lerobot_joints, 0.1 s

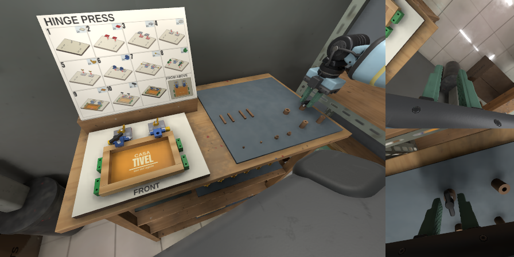R joints 139 85 -111 73 -88 89 87, 424 -676 50, 1 0 -100, -99 16 -1, 26. L joints 145 63 -83 116 -66 111 -97, 401 308 244, 0 0 -100, -42 91 0, 25. Torso joints 372. Base. Head -26 48. Camera 197 -35 422, 60 -29 -74, -44 -90 0
{"right_j1.pos": 139.0, "right_j2.pos": 84.7, "right_j3.pos": -111.1, "right_j4.pos": 72.6, "right_j5.pos": -87.7, "right_j6.pos": 88.5, "right_j7.pos": 87.0, "right_grip.pos": 24, "left_j1.pos": 144.8, "left_j2.pos": 62.8, "left_j3.pos": -83.0, "left_j4.pos": 116.1, "left_j5.pos": -65.6, "left_j6.pos": 110.8, "left_j7.pos": -96.6, "left_grip.pos": 23, "t1.pos": 372.2, "forward.pos": 0.0, "left.pos": 0.0, "turn_left.pos": 0.0, "pan.pos": -26.0, "tilt.pos": 48.0}

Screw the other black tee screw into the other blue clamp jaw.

{"right_j1.pos": 139.1, "right_j2.pos": 84.7, "right_j3.pos": -111.0, "right_j4.pos": 72.6, "right_j5.pos": -87.8, "right_j6.pos": 88.7, "right_j7.pos": 87.0, "right_grip.pos": 0, "left_j1.pos": 144.8, "left_j2.pos": 62.8, "left_j3.pos": -83.0, "left_j4.pos": 116.1, "left_j5.pos": -65.6, "left_j6.pos": 110.8, "left_j7.pos": -96.6, "left_grip.pos": 23, "t1.pos": 372.2, "forward.pos": 0.0, "left.pos": 0.1, "turn_left.pos": 0.0, "pan.pos": -25.9, "tilt.pos": 48.0}
